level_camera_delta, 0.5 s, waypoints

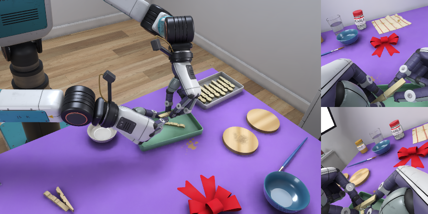R 46 528 561, 60 42 69, 71 13 -69, 0, tips 16 40 122, 18 61 122, 7 33 70, -8 29 64, -17 31 57. L 77 528 591, -36 91 -22, -73 -13 68, 3, tips 15 -38 122, 24 -57 122, 6 -56 122, -8 -29 64, -17 -31 56. Camera 1357, 6 66 75, 100 -9 0

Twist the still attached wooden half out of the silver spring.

R500499500t504527486i502474490m500500500r499500498l501500501 L500499500496500504497t505465480i497513496m498519489r500500499l500500501
